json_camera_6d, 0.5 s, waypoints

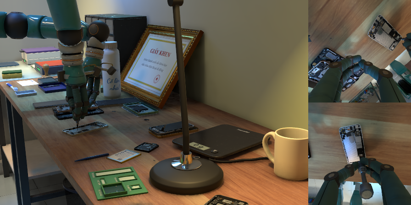R -225 33 1239, 3 97 25, 56 19 -80, 4, tips 0 -10 145, 12 9 146, -12 13 145. L -223 0 1384, -18 98 1, -34 -5 -94, 0, tips 0 6 145, 12 -4 146, -12 -3 146. Base. Camera 391, -2 -97 -25
{"right": {"position": [-0.225, 0.033, 1.239], "rotation": [0.825, -0.170, 0.538, 0.564, 0.191, -0.804], "gripper": 0.004, "thumb": [0.000, -0.010, 0.145], "index": [0.012, 0.009, 0.146], "middle": [-0.012, 0.013, 0.145]}, "left": {"position": [-0.223, 0.000, 1.384], "rotation": [0.922, 0.174, -0.345, -0.341, -0.052, -0.939], "gripper": 0.000, "thumb": [0.000, 0.006, 0.145], "index": [0.012, -0.004, 0.146], "middle": [-0.012, -0.003, 0.146]}, "base": [0.000, 0.000, 0.000]}

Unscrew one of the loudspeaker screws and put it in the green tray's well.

{"right": {"position": [-0.225, 0.037, 1.240], "rotation": [0.822, -0.171, 0.543, 0.568, 0.190, -0.801], "gripper": 0.000, "thumb": [0.000, 0.005, 0.138], "index": [0.012, 0.004, 0.144], "middle": [-0.012, -0.004, 0.137]}, "left": {"position": [-0.224, 0.000, 1.383], "rotation": [0.924, 0.168, -0.344, -0.340, -0.056, -0.939], "gripper": 0.000, "thumb": [0.000, 0.004, 0.144], "index": [0.012, -0.002, 0.145], "middle": [-0.012, -0.002, 0.146]}, "base": [0.001, 0.000, 0.000]}
